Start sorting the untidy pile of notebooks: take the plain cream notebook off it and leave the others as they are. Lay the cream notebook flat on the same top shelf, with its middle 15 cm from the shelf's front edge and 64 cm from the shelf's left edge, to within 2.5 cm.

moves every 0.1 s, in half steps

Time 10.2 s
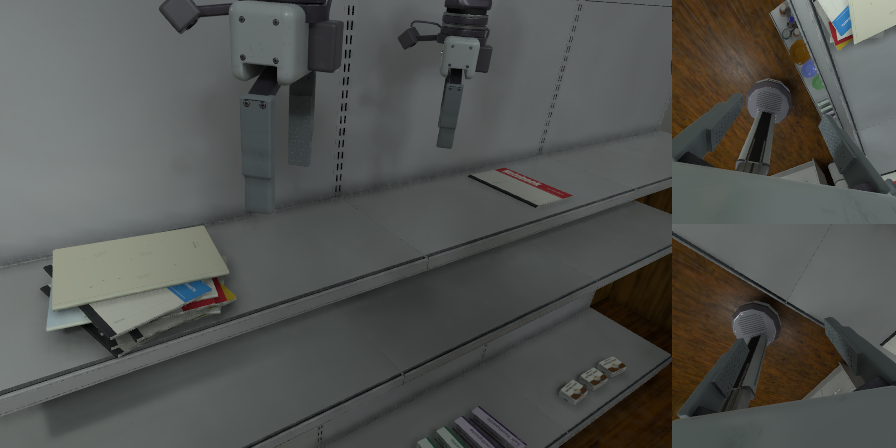C527 R547555435500600500521500598104e606470441 L490545352500600500521500598104e533458299

R502498496500500500496 L502498496
R492508498497502505500
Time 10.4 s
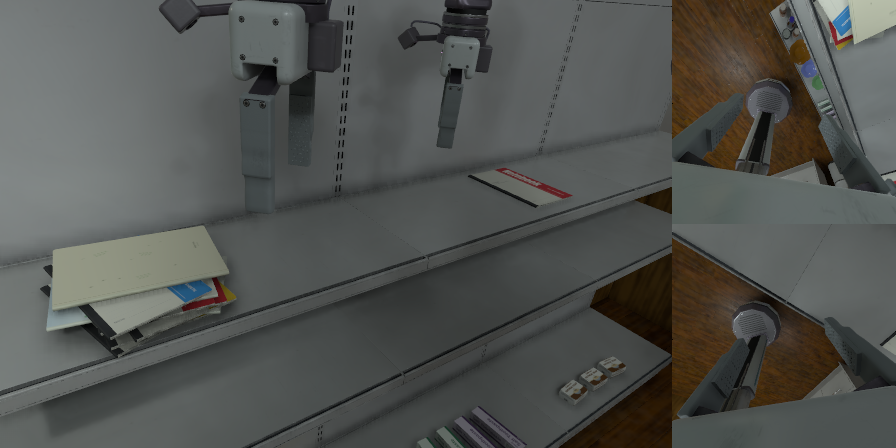C527 R546555435500600500521500598101e606470441 L490545352500600500521500598104e533458299

R475522501490504515491e508522515
R461536507483506525500e520542528
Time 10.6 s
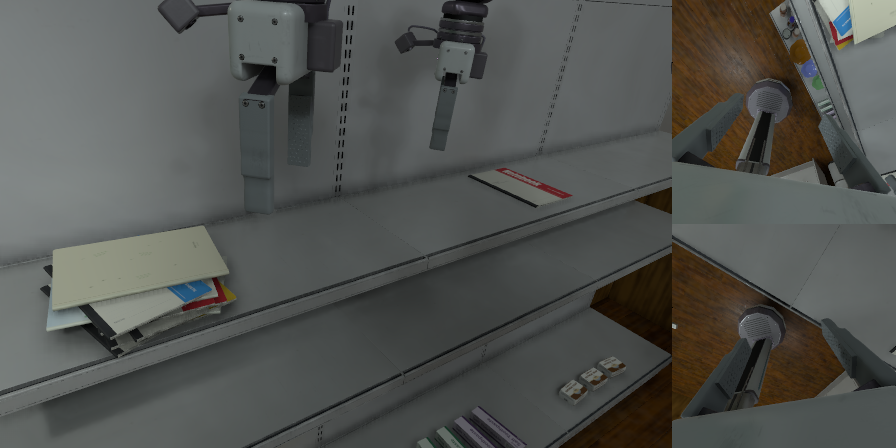C527 R543558436494600495522506597094e607472443 L490545352500600500521500598104e533458299

R450540511479508530493e525566539
R447544512477510533500
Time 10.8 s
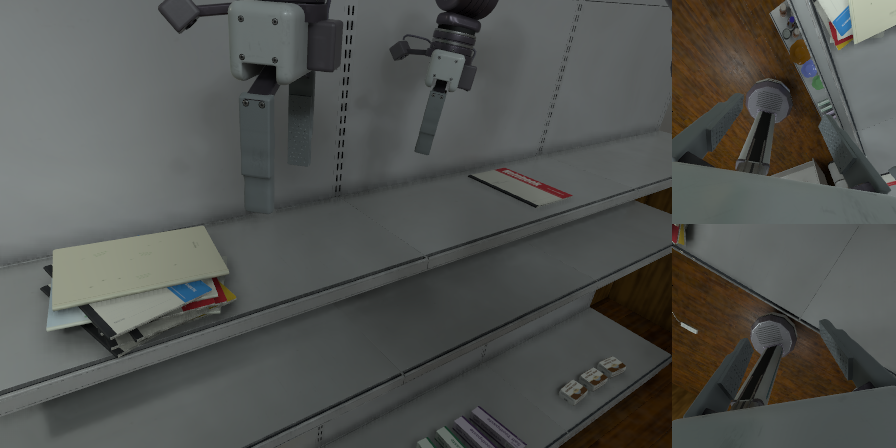C527 R538563437483598488524516596088e610478446 L490545352500600500521500598104e533458299

R445546513477510533492
R444542515477510533500
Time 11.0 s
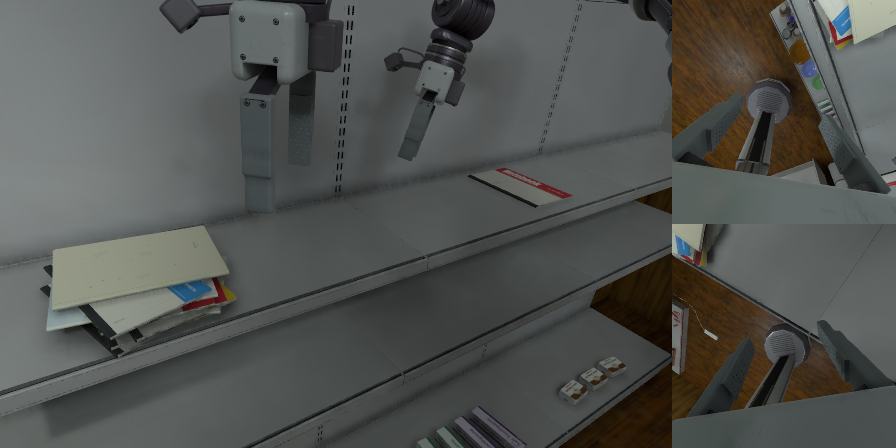C527 R532568439472594480525527593082e613489451 L490545353500600500521500598104e533458299

R446540514477512533491
R446538514477514533500
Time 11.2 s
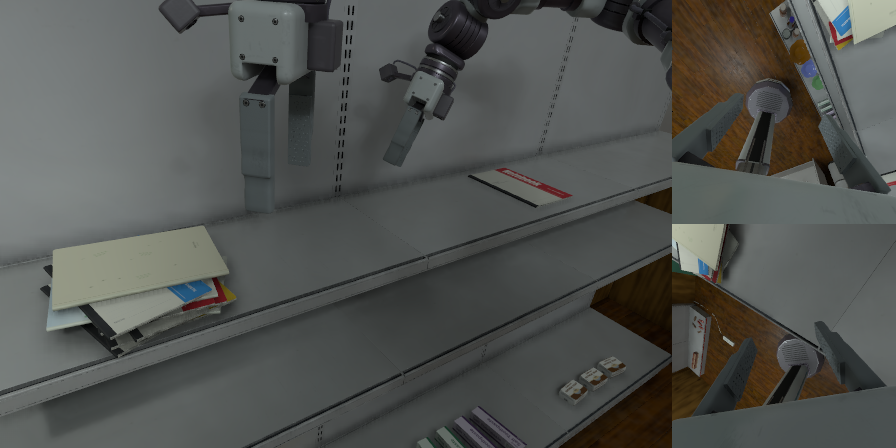C527 R527571440463590475525535590077e616499454 L490545353500600500521500598104e533458299

R447536516477514533491
R446534518477514533500e505666513
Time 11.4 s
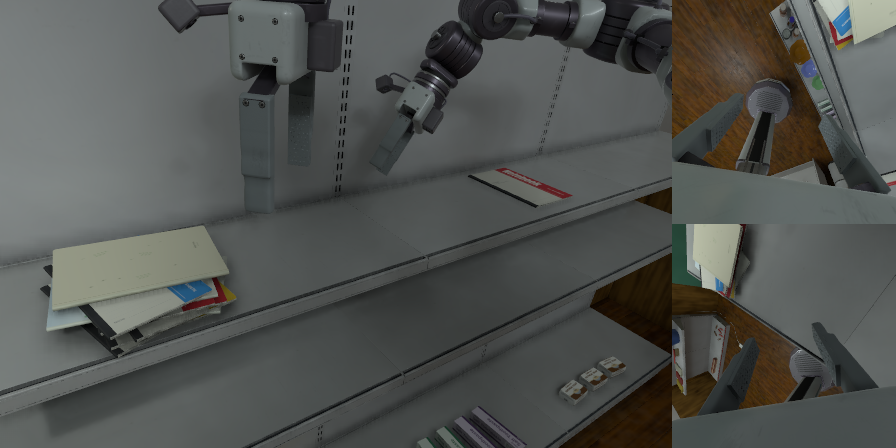C527 R522575442452583470525545586070e618512457 L490545352500600500521500598104e533458299

R448536515476514531491e496668500
R453536515473514527500e495634488
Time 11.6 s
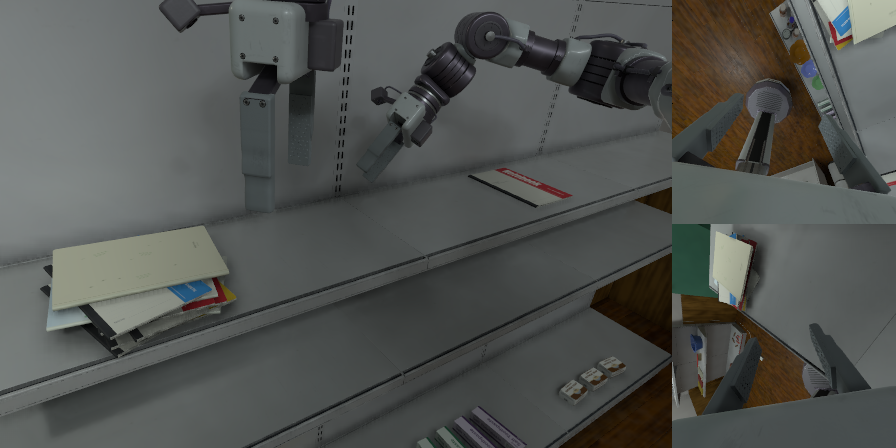C527 R515580444440572464523558578061e617530457 L490545353500600500521500598104e533458299

R452534512473514527494e494600486
R447526507473514527500
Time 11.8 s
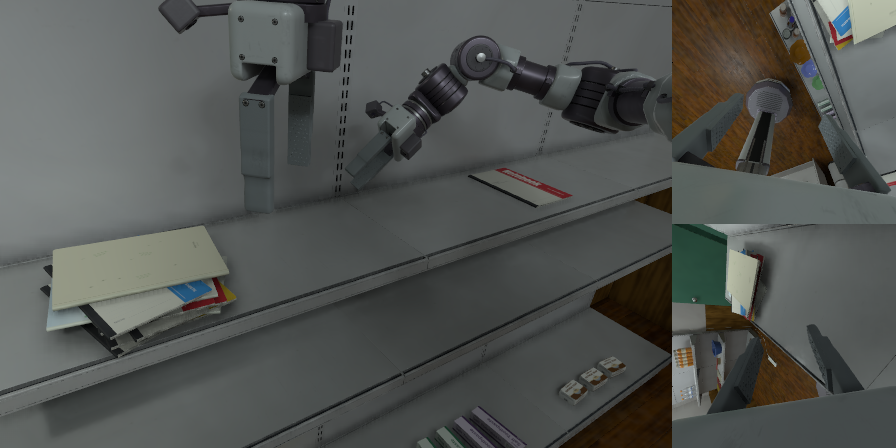C527 R509583446432562461521567571058e617541456 L490545353500600500521500598104e533458299

R446528505471516526500
R444524501470516525500
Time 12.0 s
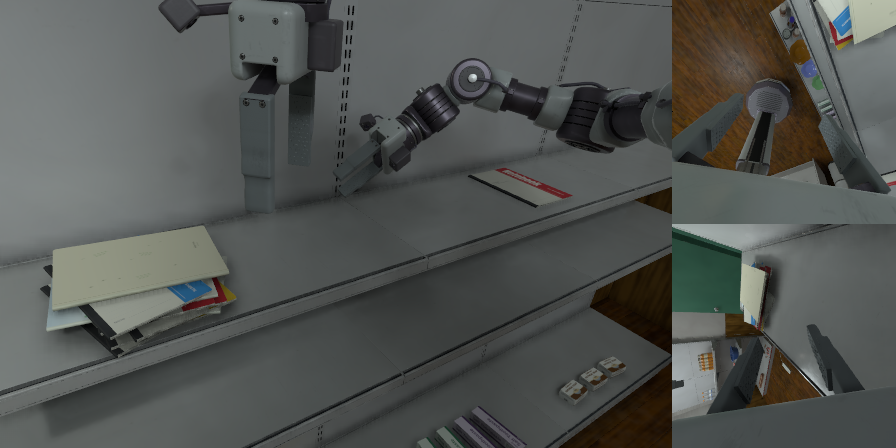C527 R503586447425551459518576562058e616549454 L490545352500600500521500598104e533458299

R442524496468514524500
R437522487467514522500
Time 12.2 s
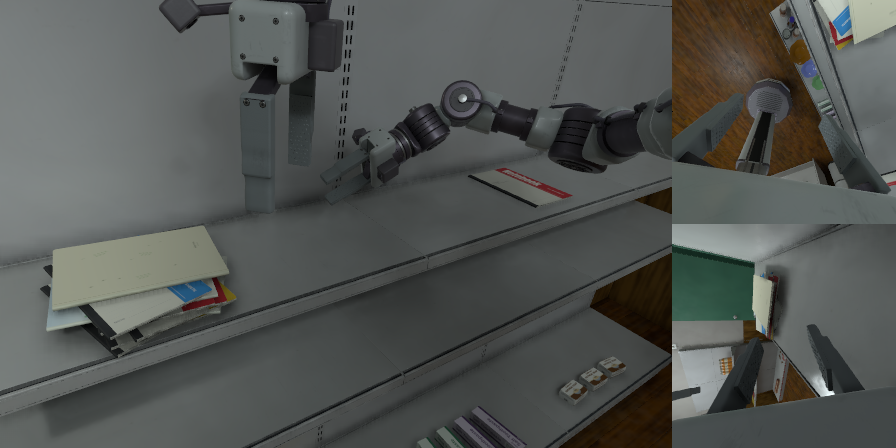C527 R497589446419540457514584552058e613557451 L490545352500600500521500598104e533458299

R433522478466514519500
R429518467464512518500
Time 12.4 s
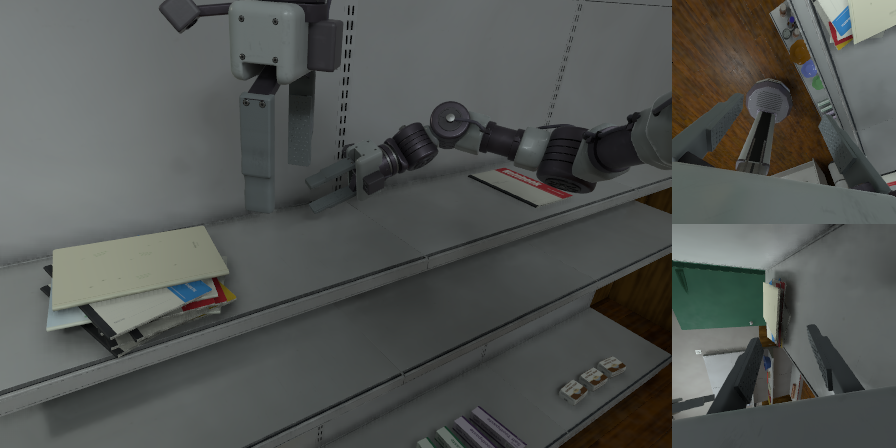C527 R490591444415530456511591540058e608565447 L490545353500600500521500598104e533458299

R425516454463510515500
R423514440464508514500
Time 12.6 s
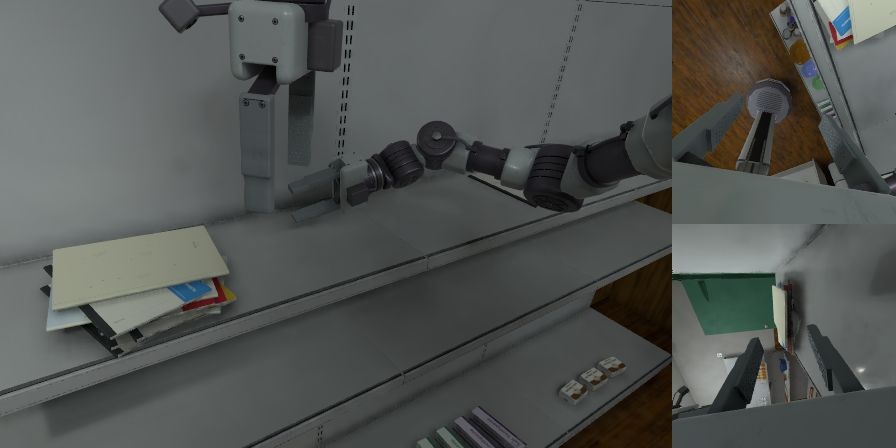C527 R482593439413519456507596528058e602573443 L490545352500600500521500598104e533458299

R420512427463506511500
R428508424467502508500
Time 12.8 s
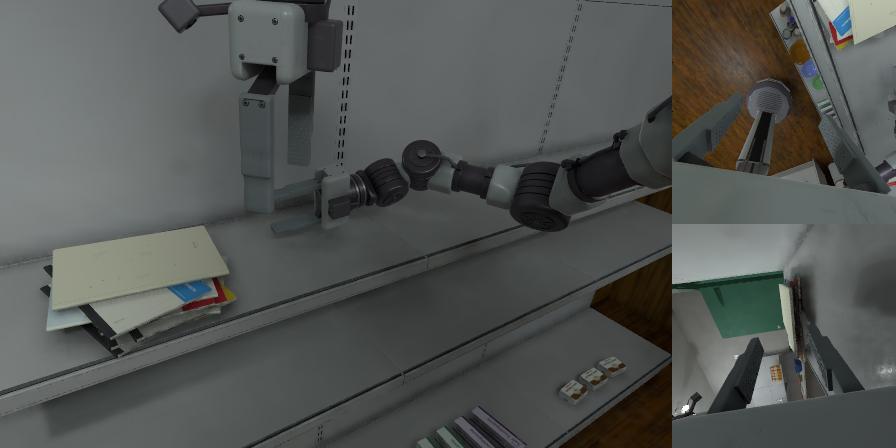C527 R474595432411510455504599515058e596579437 L490545352500600500521500598104e533458299

R439506425472500506500
R455504438480500504500
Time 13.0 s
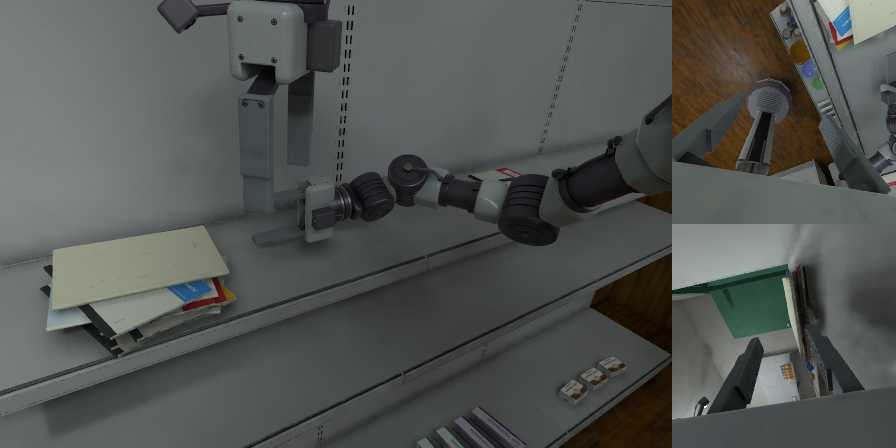C527 R469595426411506454502600508058e590584432 L490545352500600500521500598104e533458299

R469504454486500502500
R484500474493500501500
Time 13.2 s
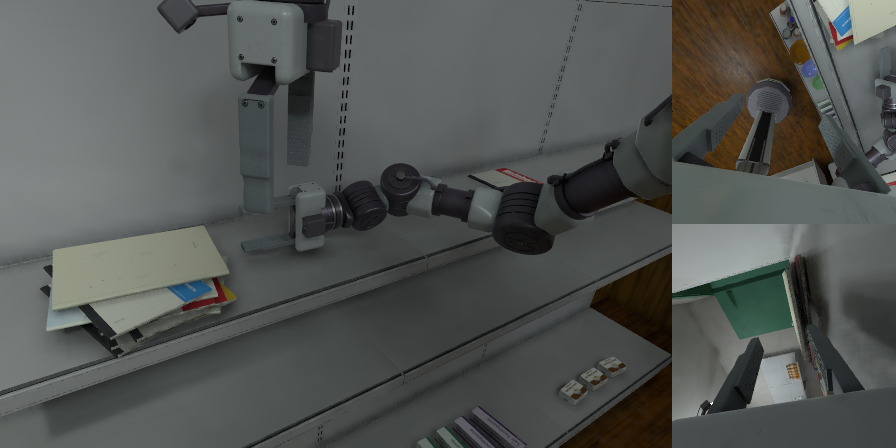C527 R465596421411502454502600502058e587586428 L490545352500600500521500598104e533458299

R495498487
R502498496500500500500
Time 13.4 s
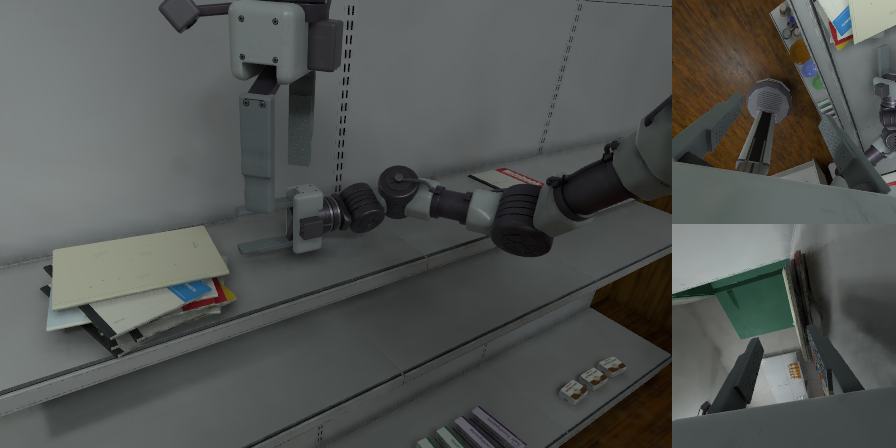C527 R464596420411502454502600501058e586587427 L490545352500600500521500598104e533458299

R504498497
hold
hold
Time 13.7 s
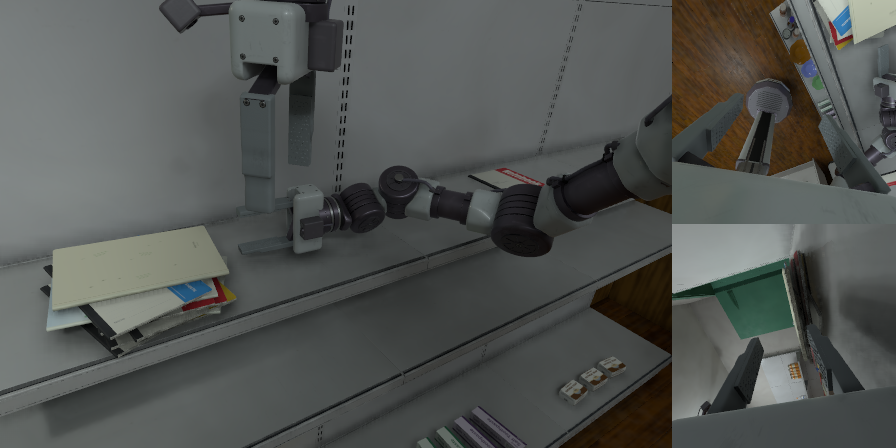C527 R464596420411502454502600501058e586587427 L490545352500600500521500598104e533458299

hold
R504496496
R504494496
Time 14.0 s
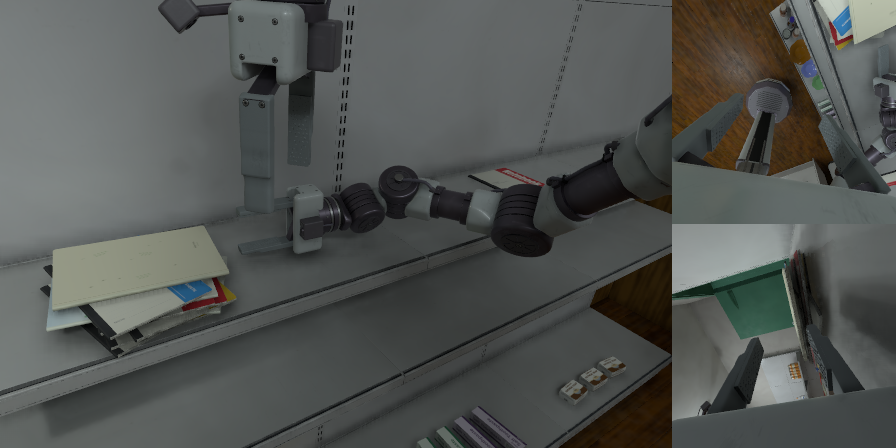C527 R464596420411502454502600501058e586587427 L490545352500600500521500598104e533458299

hold
hold
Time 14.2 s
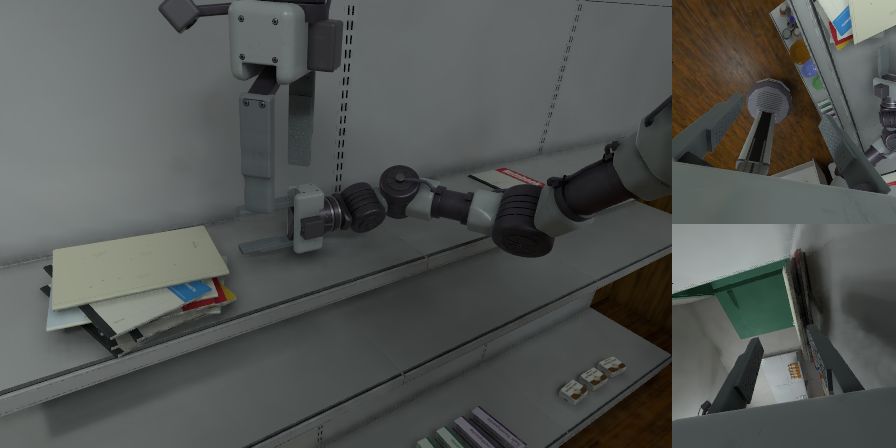C527 R465596420411502454502600501058e586587427 L490545352500600500521500598104e533458299

hold
R487500489
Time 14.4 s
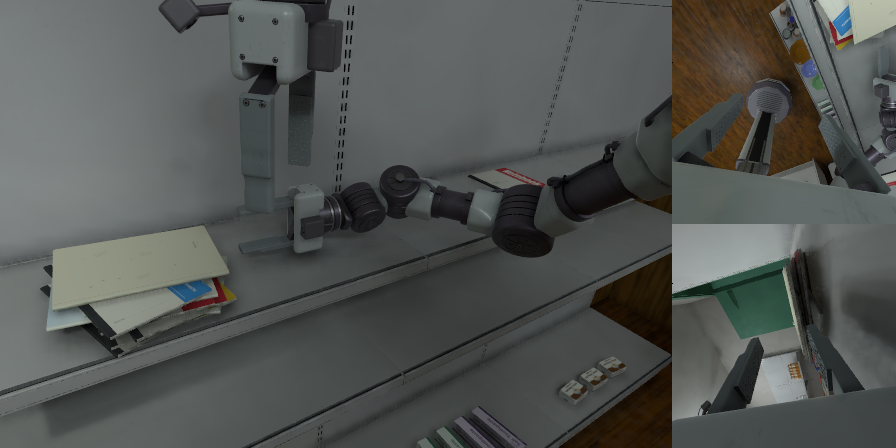C527 R465596420411502454502600501058e586587427 L490545352500600500521500598104e533458299

R473500482
R461500476
